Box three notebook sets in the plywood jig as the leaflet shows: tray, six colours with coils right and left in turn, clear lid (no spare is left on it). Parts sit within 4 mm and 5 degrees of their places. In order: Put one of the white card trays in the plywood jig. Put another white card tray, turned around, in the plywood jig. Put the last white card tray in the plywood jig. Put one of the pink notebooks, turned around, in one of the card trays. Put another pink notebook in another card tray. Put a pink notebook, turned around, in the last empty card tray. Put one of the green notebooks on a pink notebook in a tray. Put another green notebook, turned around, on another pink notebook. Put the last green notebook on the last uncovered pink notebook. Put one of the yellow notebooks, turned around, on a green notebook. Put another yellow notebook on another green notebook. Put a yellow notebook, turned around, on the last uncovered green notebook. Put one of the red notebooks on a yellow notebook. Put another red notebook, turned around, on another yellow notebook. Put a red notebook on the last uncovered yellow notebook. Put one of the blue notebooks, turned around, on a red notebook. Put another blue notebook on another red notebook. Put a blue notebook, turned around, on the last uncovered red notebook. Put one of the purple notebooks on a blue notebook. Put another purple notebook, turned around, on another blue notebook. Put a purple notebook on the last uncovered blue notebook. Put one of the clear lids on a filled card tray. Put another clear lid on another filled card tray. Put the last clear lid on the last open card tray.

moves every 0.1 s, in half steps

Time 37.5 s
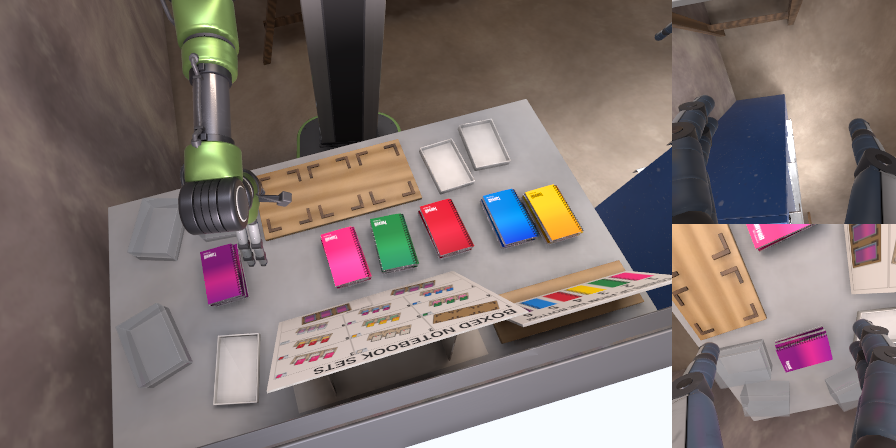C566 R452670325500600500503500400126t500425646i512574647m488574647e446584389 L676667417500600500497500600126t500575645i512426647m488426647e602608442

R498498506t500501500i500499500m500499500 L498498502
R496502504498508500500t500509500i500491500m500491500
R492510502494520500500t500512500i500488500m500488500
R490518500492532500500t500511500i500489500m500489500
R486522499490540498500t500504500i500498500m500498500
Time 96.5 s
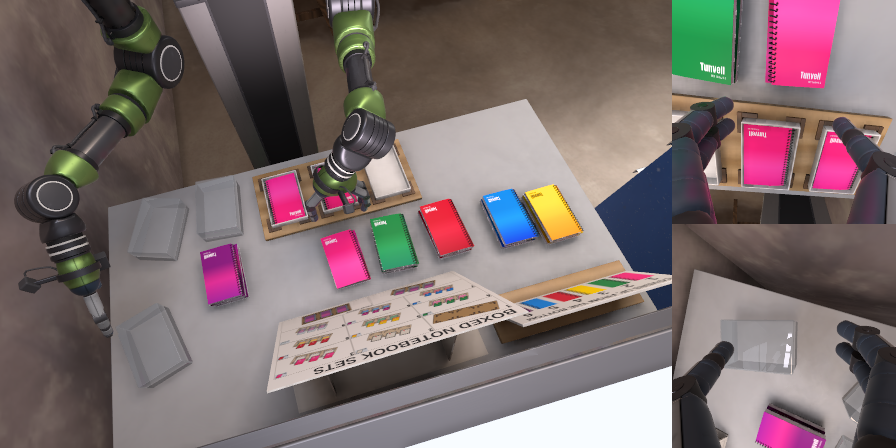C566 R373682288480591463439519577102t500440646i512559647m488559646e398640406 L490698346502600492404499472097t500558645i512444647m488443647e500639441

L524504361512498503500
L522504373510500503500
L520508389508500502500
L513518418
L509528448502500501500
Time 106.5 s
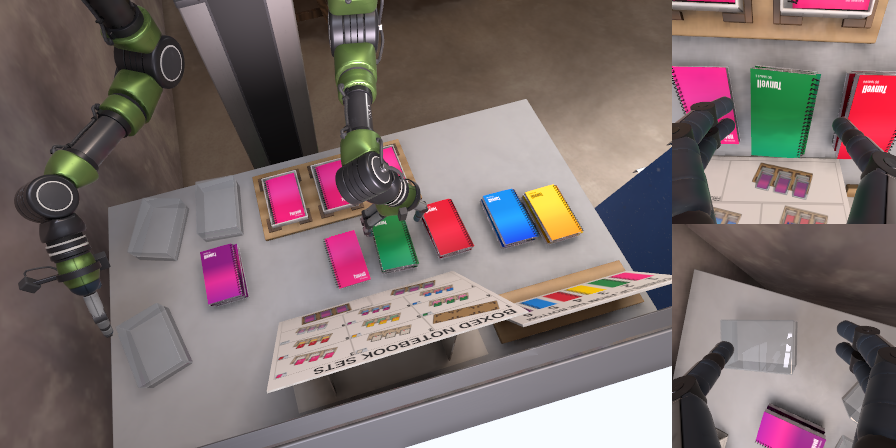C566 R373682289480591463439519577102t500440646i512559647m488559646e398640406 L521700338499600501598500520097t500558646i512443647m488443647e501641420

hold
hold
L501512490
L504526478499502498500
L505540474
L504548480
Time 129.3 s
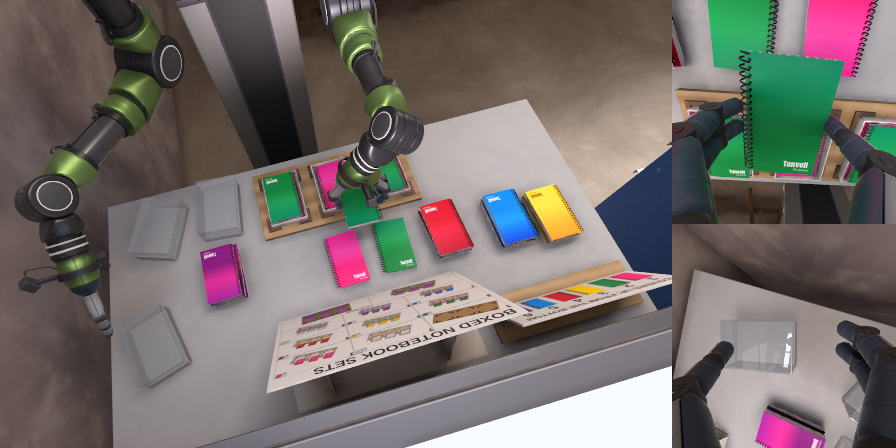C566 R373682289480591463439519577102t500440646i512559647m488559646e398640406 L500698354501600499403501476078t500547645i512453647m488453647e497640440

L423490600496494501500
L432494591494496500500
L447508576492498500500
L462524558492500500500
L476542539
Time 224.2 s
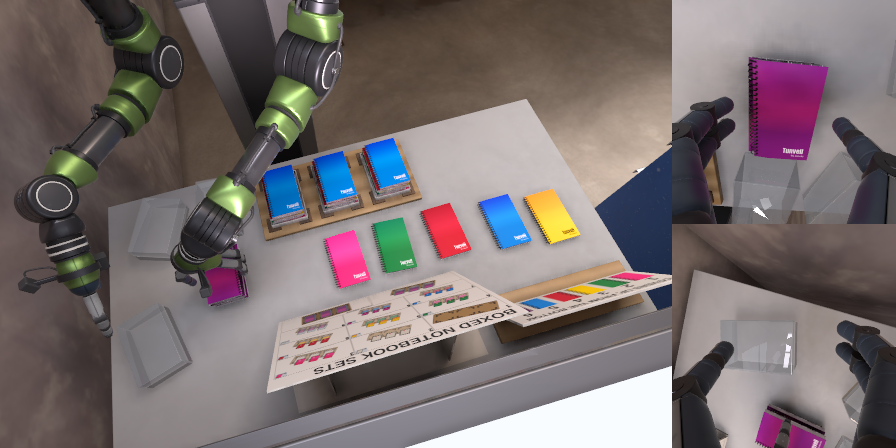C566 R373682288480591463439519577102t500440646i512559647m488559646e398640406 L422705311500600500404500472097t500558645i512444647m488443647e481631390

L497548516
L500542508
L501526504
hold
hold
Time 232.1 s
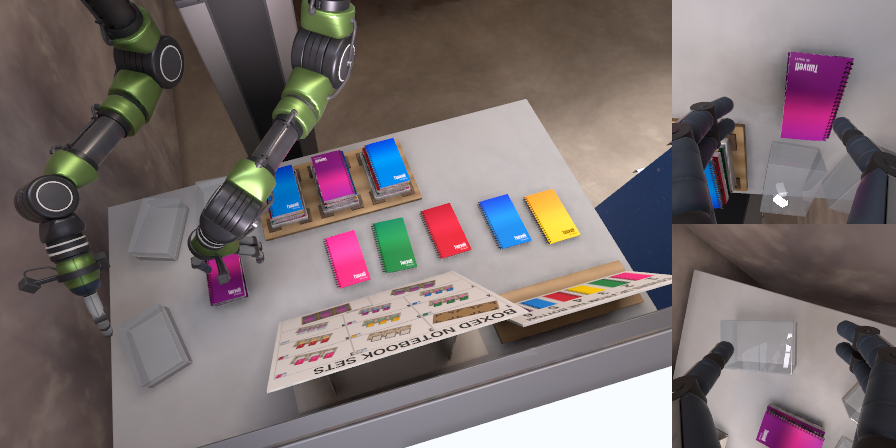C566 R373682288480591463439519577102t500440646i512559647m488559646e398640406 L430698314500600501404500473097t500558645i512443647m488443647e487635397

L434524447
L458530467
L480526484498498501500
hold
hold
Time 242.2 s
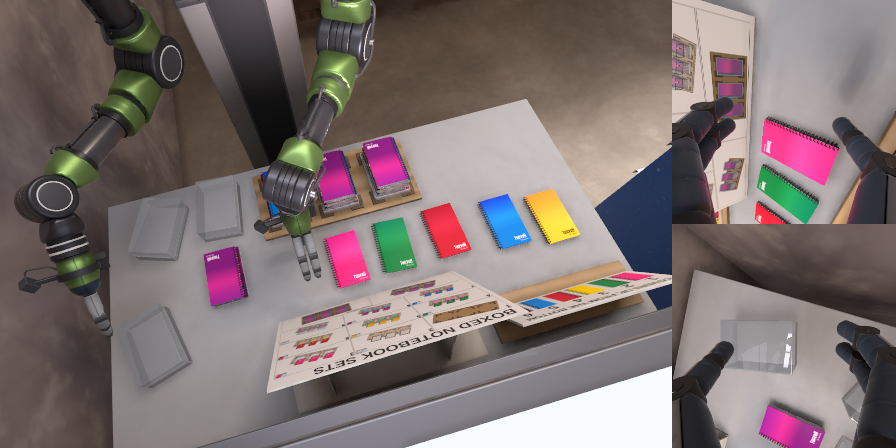C566 R373682288480591463439519577102t500440646i512559647m488559646e398640406 L469701318511588454464547581097t500558646i512444647m488444647e497640413

L366504465511400534500
L367502470513400535500
L372500475517402534500
L380496477519402535500
L387496480521402535500
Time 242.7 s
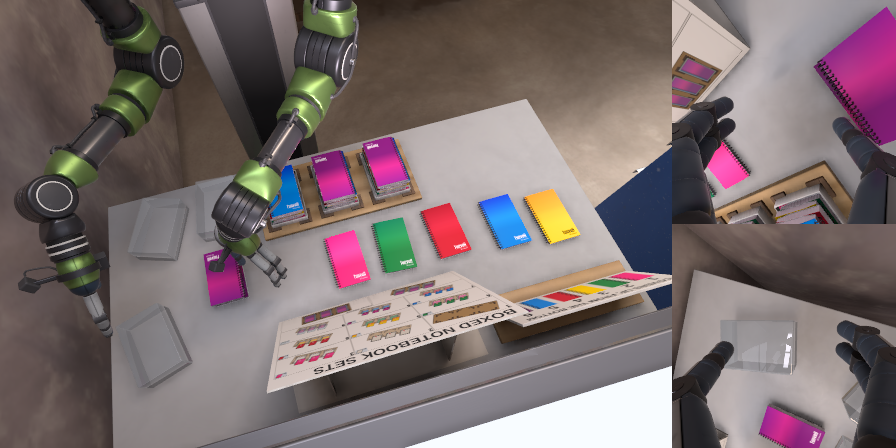C566 R373682288480591463439519577102t500440646i512559647m488559646e398640406 L444702312517595474412526539097t500558646i512444647m488444647e488636398

L395496480523402536500
L404498480523408534500
L414502481524416532500
L432512484519432526500
L451520488515448521500
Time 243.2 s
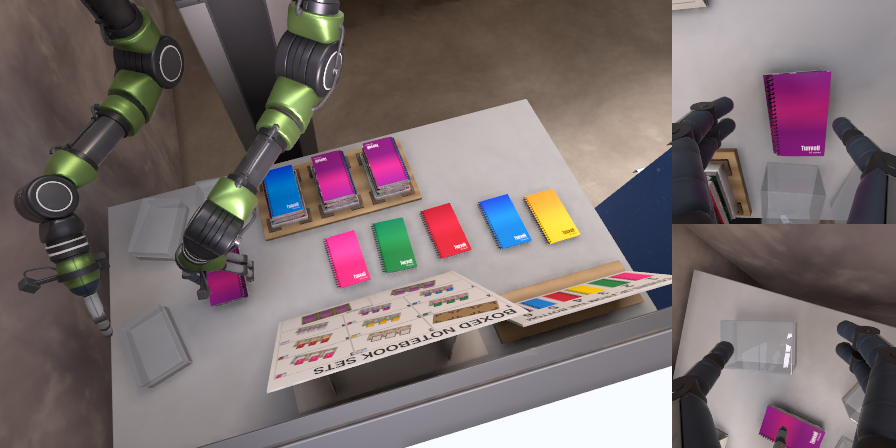C566 R373682288480591463439519577102t500440646i512559647m488559646e398640406 L425703309505600497401504484097t500558646i512443647m488444647e481631388

L473518494508470515500
L488510499
hold
hold
hold
hold
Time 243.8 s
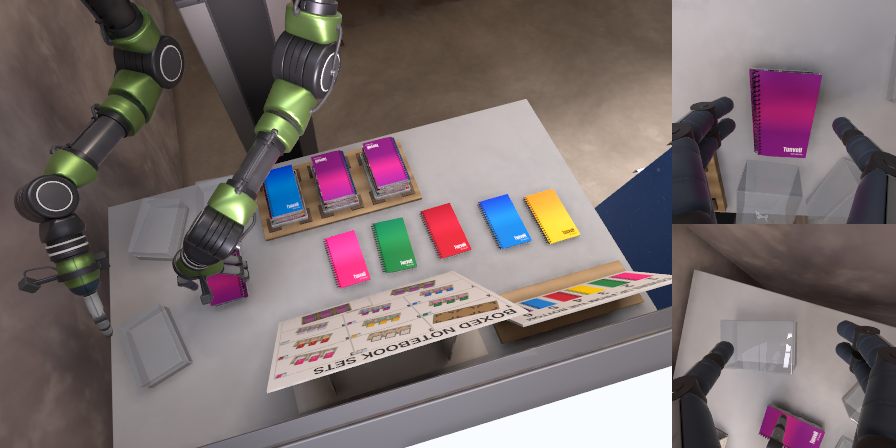C566 R373682289480591463439519577102t500440646i512559647m488559646e398640406 L423705308500600500403500475097t500558646i512443647m488444647e480630387

hold
L497514516500498500500
L495528526500496500500
L495546532
L497552526
L497548516500498500500
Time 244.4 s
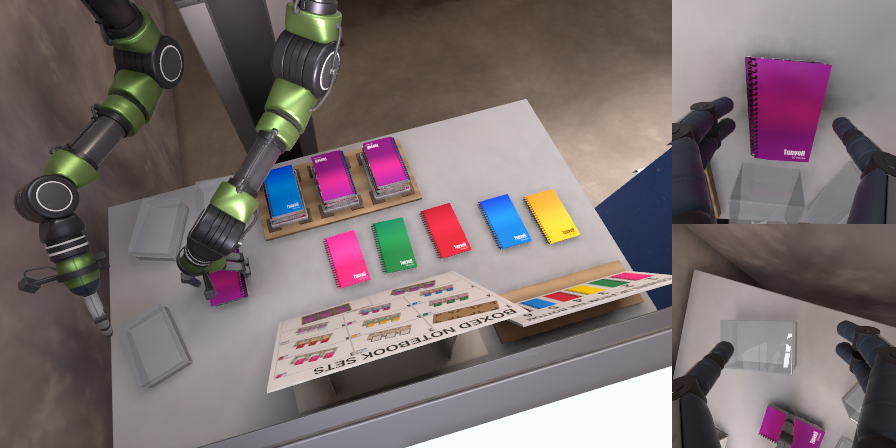C566 R373682288480591463439519577102t500440646i512559647m488559646e398640406 L422710311500600500404500474097t500558646i512443647m488444647e480630388

L500538508
L501524504
hold
hold
Lt500496500i500503500m500503500
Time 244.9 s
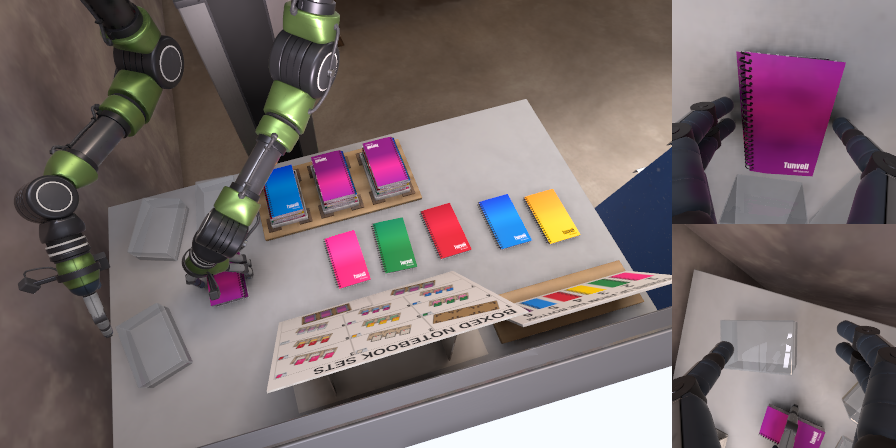C566 R373682288480591463439519577102t500440646i512559647m488559646e398640406 L422717313500600500404500473097t500558646i512443647m488444647e479630387

Lt500488500i500511500m500511500
Lt500488500i500511500
Lt500488500i500511500m500511500
Lt500499500i500500499m500500499
Lt500495500i500503500m500503500
Lt500489500i500508500m500508500
Lt500487499i500510500m500510500
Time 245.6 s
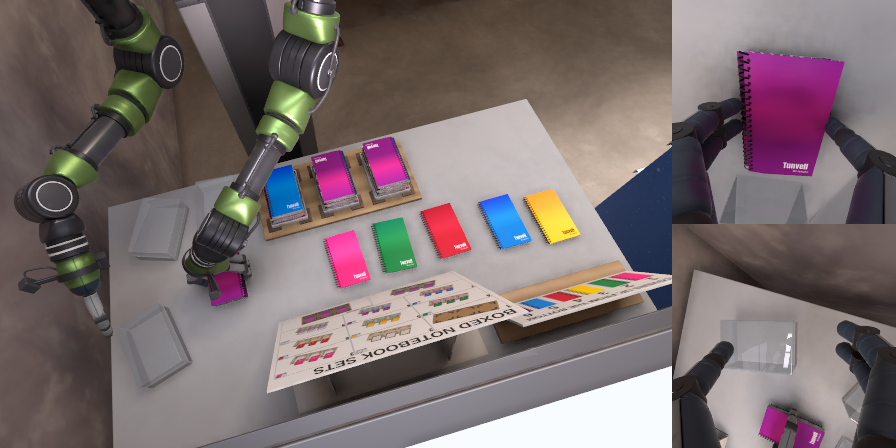C566 R373682288480591463439519577102t500440646i512559647m488559646e398640406 L422717313500600500404500473078t500547645i512452647m488452647e479630387

Lt500485499i500512500m500512500
Li500513500m500513500
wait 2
L501476502
L501452502
L499420502
L501400502
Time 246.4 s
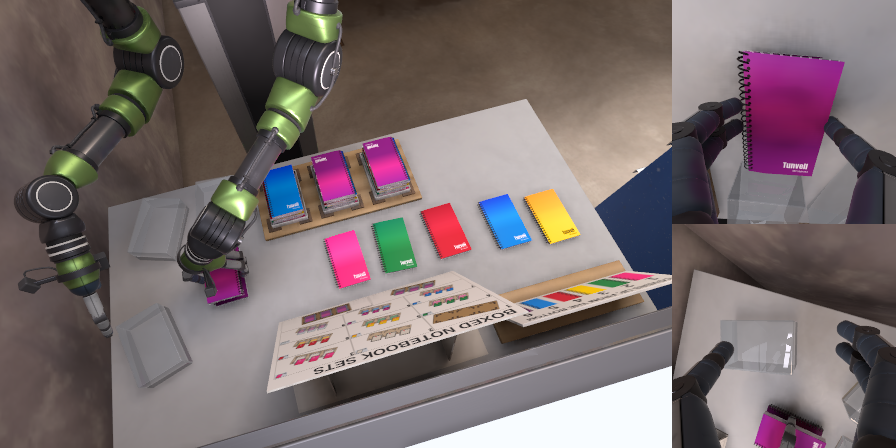C566 R373682288480591463439519577102t500440646i512559647m488559646e398640406 L421709313500600500404500473078t500547645i512452647m488452647e480631390

L505394510
L514406523
L529430542
L544452565500502500500
L560468586
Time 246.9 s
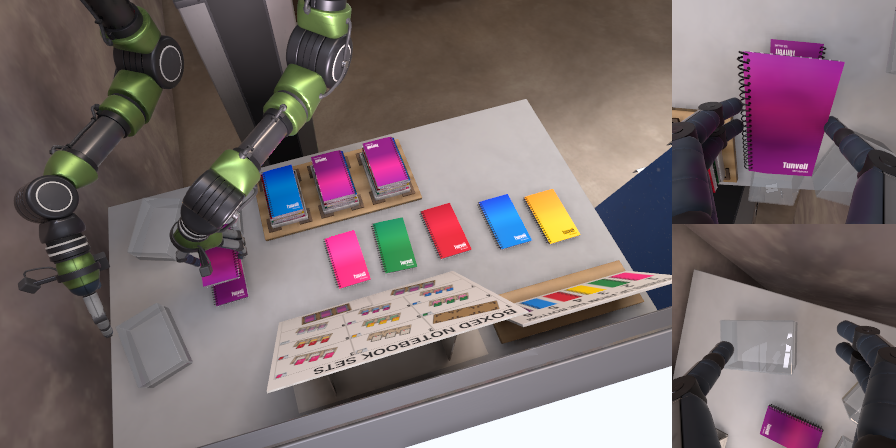C566 R373682288481591463439519577102t500440646i512559647m488559646e398640406 L426693319500600500404500474078t500547645i512452647m488452647e485635398

L570476602
L576480612
L577482616
L579486617
L577488616502502499500
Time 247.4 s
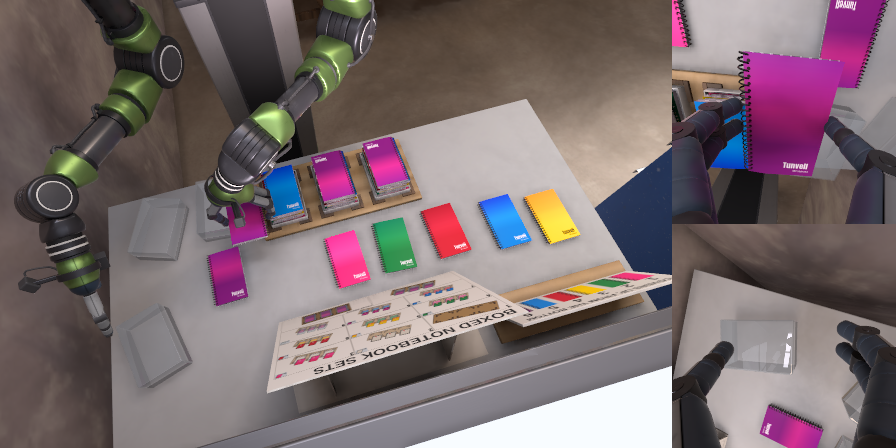C566 R373682289481591463439519577102t500440646i512559647m488559646e398640406 L441689342499600499403499474078t500547645i512452647m488452647e498641420

L574492611
L570494604
L558508588
L544524569
L528542546
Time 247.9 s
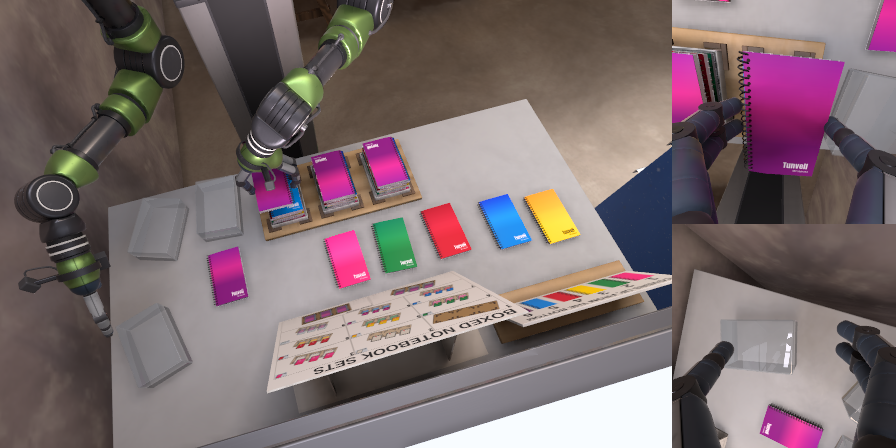C566 R373682289480591463439519577102t500440646i512559647m488559646e398640406 L453691360500600500403500475078t500547645i512452647m488452647e508639440

L517550526
L507540512500498500500
hold
hold
L501502502
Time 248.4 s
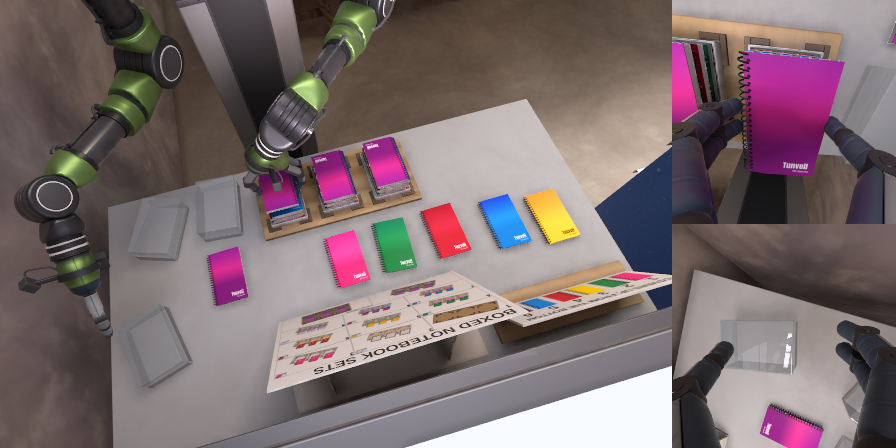C566 R373682288480591463439519577102t500440646i512559647m488559646e398640406 L454697362500600500403500474078t500547645i512452647m488452647e510638444

hold
hold
L501512502
L501526502
L501532502
L499528502t500489500i500509500m500509500
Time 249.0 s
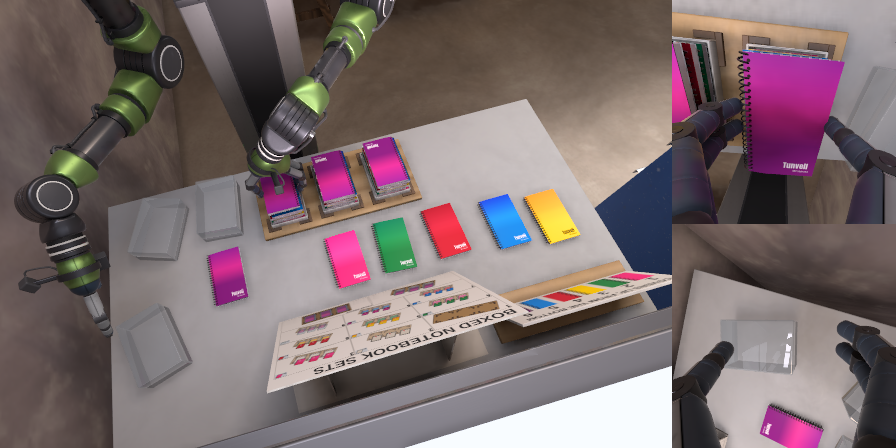C566 R373682289480591463439519577102t500440646i512559647m488559646e398640406 L455701362500600500403500474078t500547645i512452647m488452647e510638444

L499518502t500496500i500503500m500503500
L499510502500500500500t500501500i500499500m500499500
Lt500502500i500498500m500498500
Lt500503500i500497500m500497500
Lt500504500i500496500m500496500
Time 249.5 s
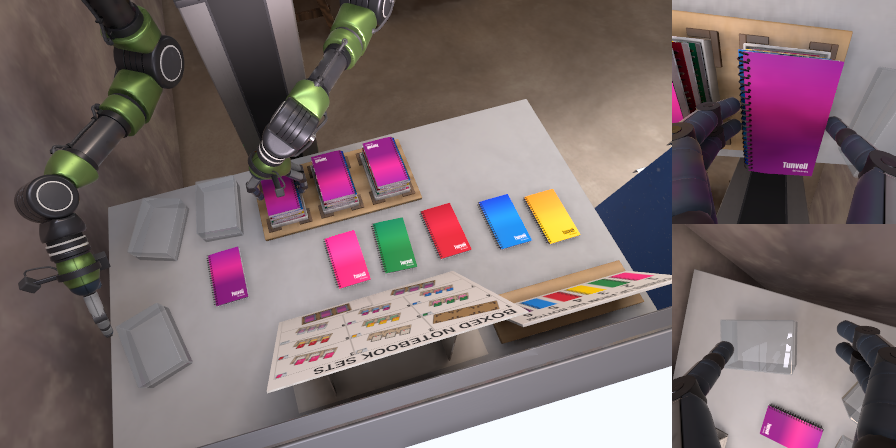C566 R373682289480591463439519577102t500440646i512559647m488559646e398640406 L455703362500600500403500474083t500550645i512449647m488449647e510639443

Lt500506500i500495500m500495500
Li500497500m500497500
Li500499500m500499500
Lt500501500
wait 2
L500474500
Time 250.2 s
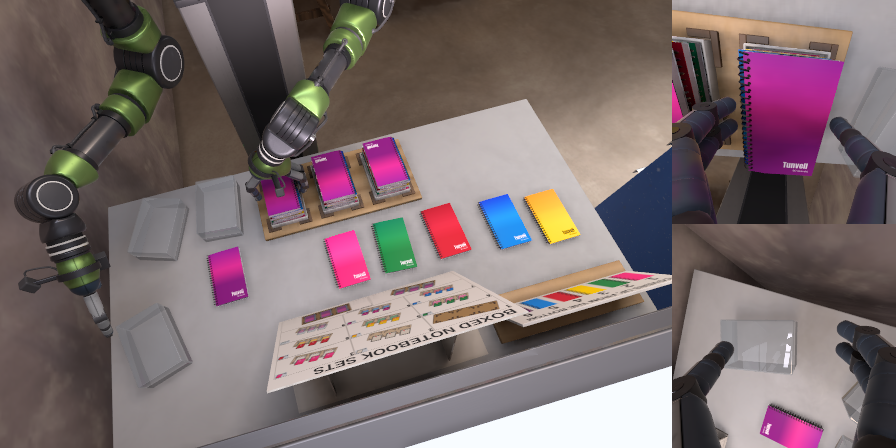C566 R373682289480591463439519577102t500440646i512559647m488559646e398640406 L455703362500600500403500474092t500555646i512446647m488446647e510639443

L500448500
L492428498500502500500
L483424495t500504500i500496500m500496500
L462440489502504501500t500509500i500491500m500491500
L439462482502506501500t500509500i500491500m500491500
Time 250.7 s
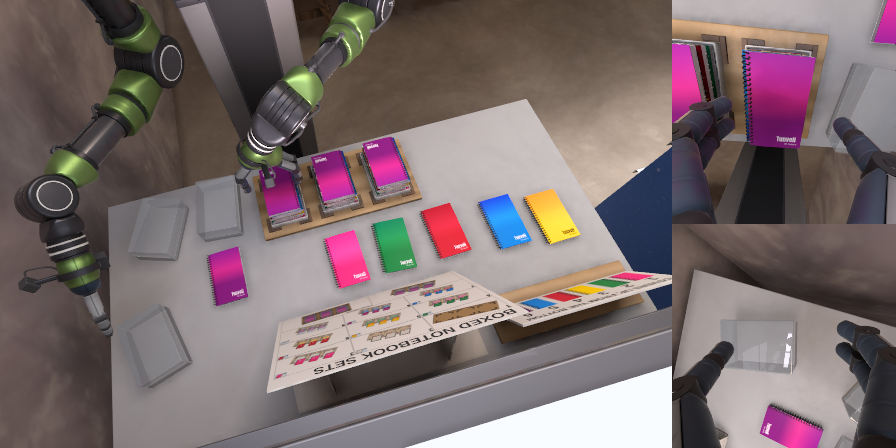C566 R373682289480591463439519577102t500440646i512559647m488559646e398640406 L451690361500600501403500475103t500561646i512440647m488440647e509639442

L410484474500506500500
L388498469500508500500
L374508467
L370514468499506502500
L377518472499506502500
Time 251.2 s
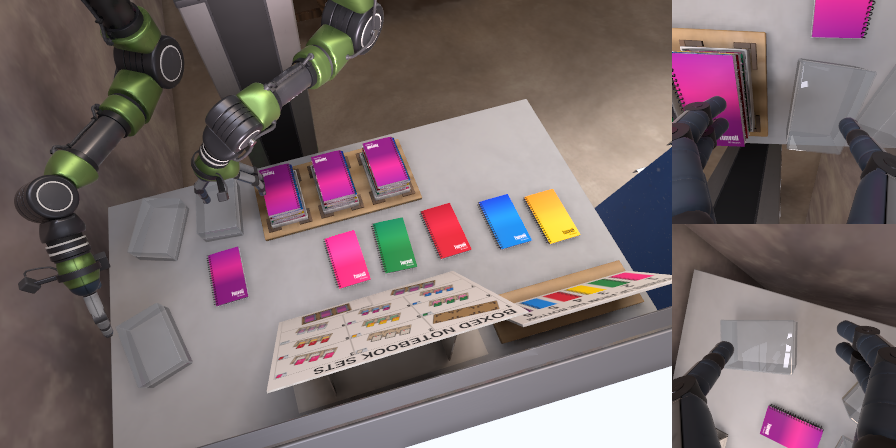C566 R373682288480591463439519577102t500440646i512559647m488559646e398640406 L428691354500600501402500480111t500565646i512437647m488437647e501641426

L392522477
L422530483
L450536492
L476530497
L492516500498502499500
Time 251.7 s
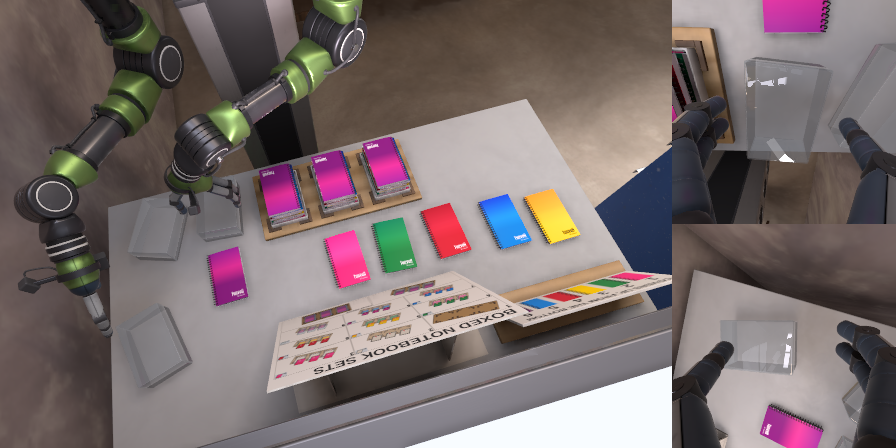C566 R373682288480591463439519577102t500440646i512559647m488559646e398640406 L415697351500600501402500481111t500565646i512437647m488437647e492640416

L499506502
hold
hold
hold
L498512514499500502500
L497528526
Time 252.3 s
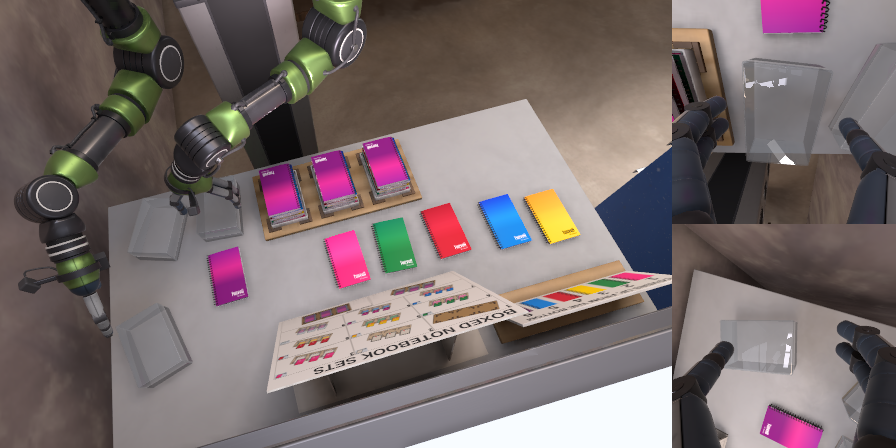C566 R373682288480591463439519577102t500440646i512559647m488559646e398640406 L415698351500600500402500482111t500565646i512437647m488437647e492640416

L497544530
L498552527
L499550518
L499542510
L501526504
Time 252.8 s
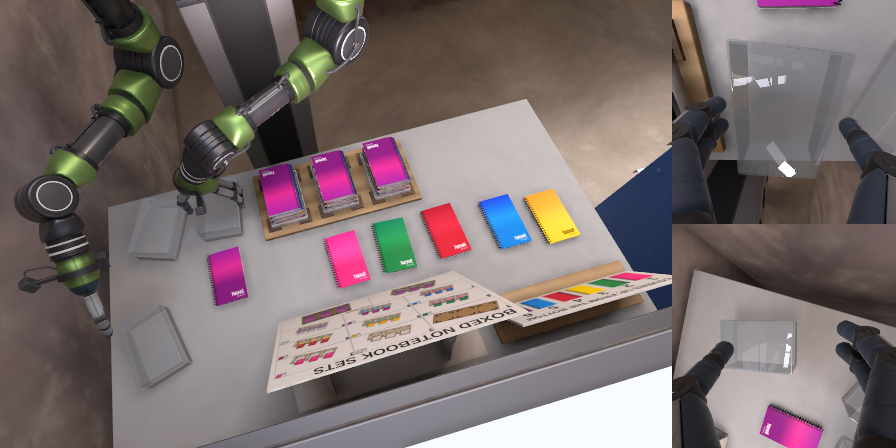C566 R373682289480591463439519577102t500440646i512559647m488559646e398640406 L414707355500600500402500482111t500565646i512437647m488437647e493640418

hold
hold
Lt500496500i500504500m500503500
Lt500488500i500511500m500511500
Li500511500m500511500
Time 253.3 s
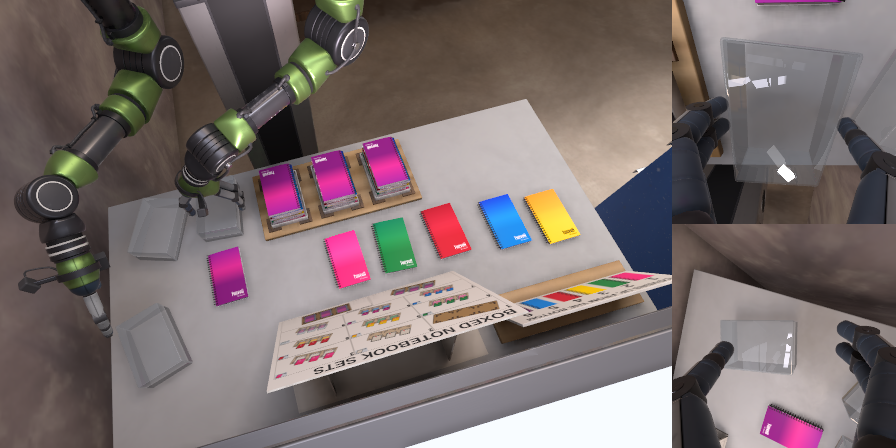C566 R373682288480591463439519577102t500440646i512559647m488559646e398640406 L414709355500600500402500482102t500560646i512441647m488440647e493640418

Lt500493500i500505500m500505500
Lt500498500i500501500m500501500
Lt500493501i500504501m500504501
Lt500489501i500508501m500507501
Lm500508501
Lt500488501i500511501m500510501
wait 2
L499474502
L501446504500504500500
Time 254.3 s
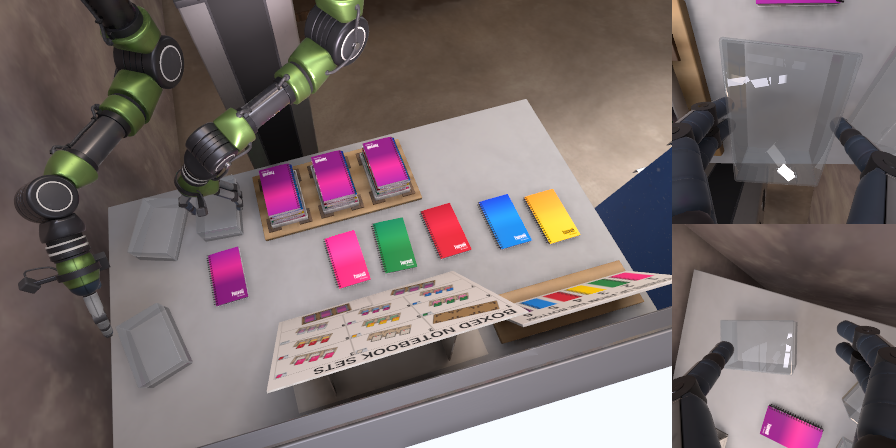C566 R373682288480591463439519577102t500440646i512559647m488559646e398640406 L414708355500600500402500482094t500555646i512444647m488444647e493640418

L507412510500514500500
L519390520501528498500
L540382535501548496500
L563388548498568493500
L588406557494582492500
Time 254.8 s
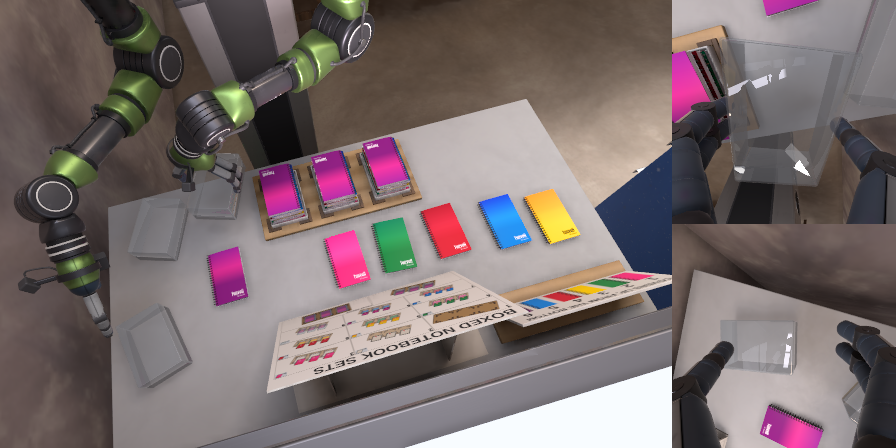C566 R373682288481591463439519577102t500440646i512559647m488559646e398640406 L420686361502600499401502510094t500555646i512444647m488444647e496640420

L605424562488590490500
L621446564484592491500
L629462567481590492500
L633478564478586491500
L636488563474584490500
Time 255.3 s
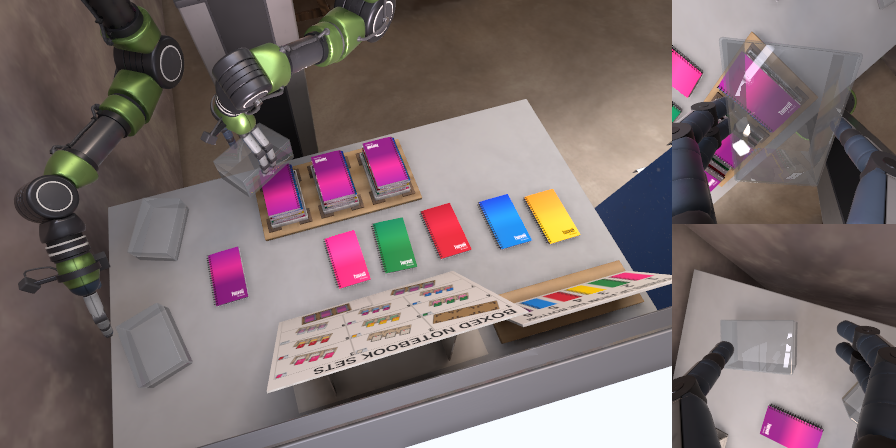C566 R373682288481591463439519577102t500440646i512559647m488559646e398640406 L445677372502599484425512565094t500555646i512444647m488444647e507640434

L638498561470584489500
L639504559466586488500
L634506556467586486500
L629508550468588482500
L621508543471588477500
